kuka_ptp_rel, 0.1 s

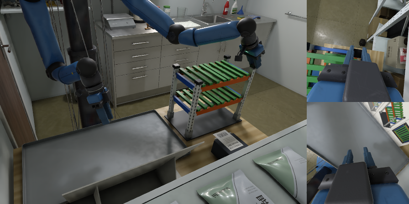R joints -19 13 107 4 -97 -34, 545 -42 172, 34 19 -92, 78 -60 17, 35. L joints 30 57 55 -32 -92 53, 628 664 343, 0 60 -80, 100 1 0, 25. Torso joints 774. Base. Camera 1234 -213 730, -73 40 -56, 46 89 5

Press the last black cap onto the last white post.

L: PTP_REL {A1 -0.03, A2 -0.12, A3 -0.15, A4 -0.01, A5 0.22, A6 0.17}
L: GRIP(0.0)
